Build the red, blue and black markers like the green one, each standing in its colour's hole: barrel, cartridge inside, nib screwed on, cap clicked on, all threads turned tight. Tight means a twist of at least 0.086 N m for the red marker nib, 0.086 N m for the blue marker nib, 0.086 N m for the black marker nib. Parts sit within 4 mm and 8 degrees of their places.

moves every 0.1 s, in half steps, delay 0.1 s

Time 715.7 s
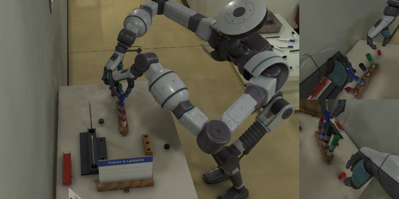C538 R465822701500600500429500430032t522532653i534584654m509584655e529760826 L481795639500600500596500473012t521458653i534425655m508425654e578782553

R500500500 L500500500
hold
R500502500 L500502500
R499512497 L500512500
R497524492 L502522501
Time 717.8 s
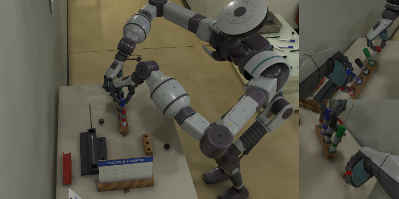C538 R465833699500600500429500430014t522540653i534575654m509575654e526763823 L482805639498600500596502473012t521457652i535426654m508425654e581788552

R496504500t503527490i498487495m499487494
R494504499t502523492i498488496m499488495
hold
R495504498
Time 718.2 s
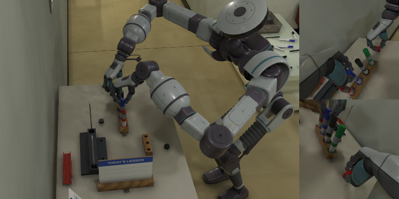C538 R465833699500600500429500430013t522541653i534574654m509575654e526763823 L482805639498600500596502473012t521457652i535425654m508425654e581788552

hold
hold
L498520499
L498508499
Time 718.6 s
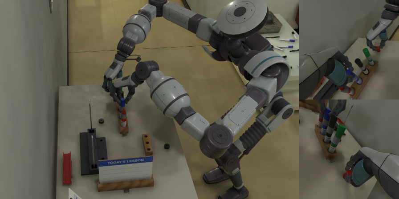C538 R465833699500600500429500430013t522541653i534574654m509575654e526763823 L482805639498600500596502473012t521457652i535425654m508425654e581788552

Rt502524491m499487494 L498498499
Rt503528490i497486495m499485493 L500492500
Rt503531488i497485494m499484492 L500490500
Rt504532487i497484494m499483492
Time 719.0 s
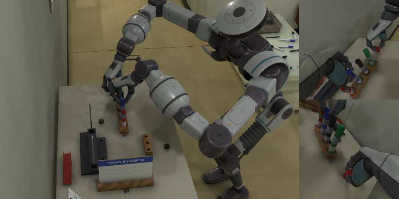C538 R464833698500600500429500430013t521541653i534574654m508575654e526763823 L482804639499600500596501473012t521457652i535425654m509424654e580787552

hold
hold
L500504500t502483495i498509498m500508497
R500500500 L500510500t500501500i500501500m500501500
R500482500 L500510500i500499500m500499500
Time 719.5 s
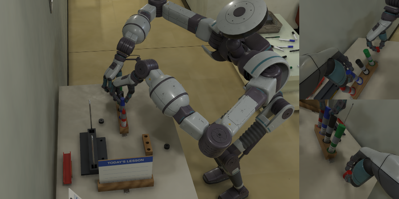C538 R464833698500600500429500430012t521541653i534574654m508575654e526763823 L482804639499600500596500473014t522458653i536425655m509424654e580787552

R500458500t503529489i497485495m500485493e501482503 L500508500
R500428500500496500500t502523492i498488496m500488495e505476502 Lt500499500i500499500m500499500
R501404498500494500500t501522493e504472500 Lt500500499i500499500m500499500
R503396493501494498500t502524491m500487494e500470496 Lt500504500i500495500m500495500
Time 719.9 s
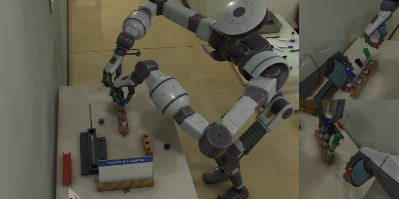C538 R464818698500600500431499428013t521541653i534574654m508575654e527758824 L482805639500600500596500473017t521460653i536423655m509423654e581788552

R505396483501494498500e491470485 Lt500510500i500491499m500490500
R505400467502494501500t503528490i497487495m499485493e484466478 L498500499t500511500i498490499m500488500
R509406454502492501500t503531488i497485494m499484492e476460465 L500492500t500507500i498495500m500494500
R515420435500492500500t502525491i497488496m499486494e467458451 L500474500m501500500
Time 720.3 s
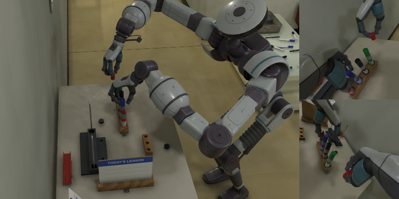C538 R466797692500600500434500424013t521541653i534573654m508575654e524751819 L482804639500600500596500473038t521470653i534413654m509411654e580787552

R519434421500492500500t502523492i498490496m500488494e464454443 L505458498t500502500i500499500m501500500
R522452409500492500500 L530452481500494500500t500504500i500497500m500498500
R524470401500492500500 L560458463500490500500e542474464
R526486396500492500500 L583470451500488500500e566482448
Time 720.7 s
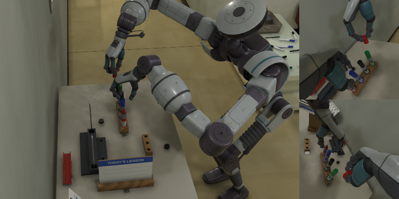C538 R470786673500600500439500421013t521541653i534574654m509575654e515742805 L488795635500600500597500476042t521473653i534411654m509411654e584783549

R527494394500492500500 L594480445500488500500i500499500m500499500e579488445
R527502394500494500500 L597484442501488498500
R524506395498494499500e464482412 L595484443501486498500
R523508397498492499500e469482412 L595484443501486498500
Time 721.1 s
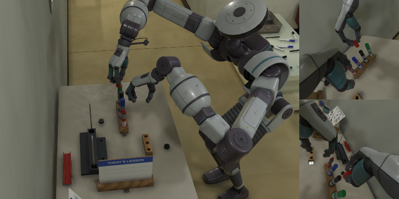C538 R476785650500600501443501418013t521541653i534574654m509575654e507737785 L509791623499600500599501486044t521474653i534410654m509410654e602781537

R523510399499494502500t503524492i497489496m499486494e472484409 L597484444501486498500
R525516404499494502500t504528490i497487496m499484493e476492415 L597484444501486498500
R522524416500494500500t503524492i498489497m499486494e480498421 L591488446499488497500
R514530443500496500500t504528490i498487496m499484493e486506448 L568498460499492497500
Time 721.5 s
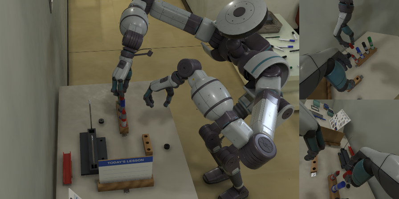C538 R481789629500600501447501415013t521541653i534574654m510575654e501734767 L529788611499600500600501496044t521474653i534410654m509410654e624778529

R507532468497498501500t503523492i498489496m499487494e490512472 L544506475501494498500
R500522489497498501500t504526490i497488495m498485493e495510491 L520508489
Rt503523492i498490496m498487494
Ri498490496 L499500502499500497500
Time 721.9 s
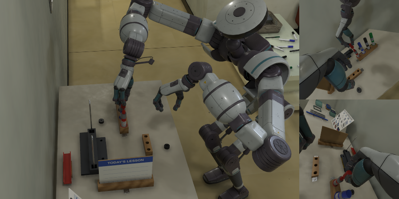C538 R482793625500600500449500414013t521541653i534573654m508575654e500736763 L535789608499600500600501499044t521474653i534410654m509410654e632778527

Rm500487494 L500500500
hold
hold
hold
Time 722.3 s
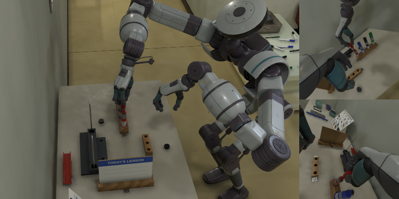C538 R482793624500600500449500414013t521541653i534573654m509575654e500736763 L535789608500600500600500499044t521474653i534410654m509410654e631778527

R502500501
R504498502
hold
hold
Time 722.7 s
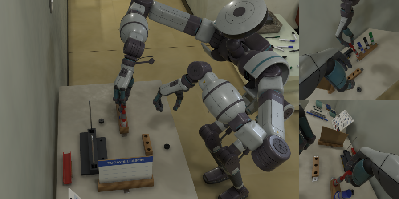C538 R482793625500600500449500414013t521541653i534573654m509575654e500736763 L535789608500600500600500499044t521474653i534410654m509410654e631778527

hold
R502512501
R503522499
R503528499
R500526500
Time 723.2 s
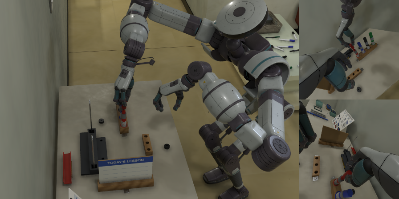C538 R483796625500600500449500414013t521541653i534573654m509575654e500738763 L535789608500600500600500499044t521474653i534410654m509410654e631778527

R500524500
R500522500
R500520500
R499520502
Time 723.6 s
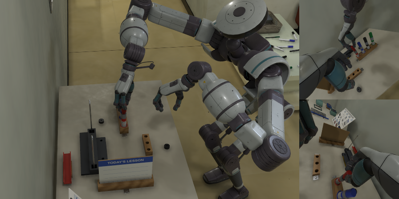C538 R483801625500600500449500414013t521541653i534573654m509575654e499740763 L535789608500600500600500499044t521474653i534410654m509410654e631778527

R499520502e499504497
R499520502e499504502
R500526500t504526491i497488496m499485493e498506499
R499532502t505529489i497487495m499484492
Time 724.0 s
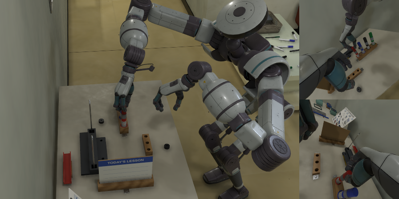C538 R483803625499600500449499414013t521541653i534573654m509575654e499740763 L535789608500600500600500499044t521474653i534410654m509410654e631778527

R499530502t505534486i497486495m499484493
hold
hold
hold
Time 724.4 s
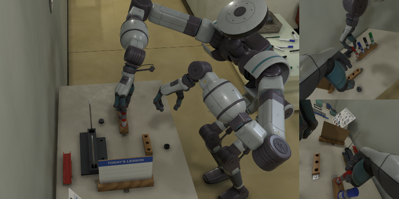C538 R483804625499600499449498414012t521541653i534573654m509575654e499741763 L535789608500600500600500499044t521474653i534410654m509410654e631778527

R500518500
R500508500
R500498500
R500490500
R500490500
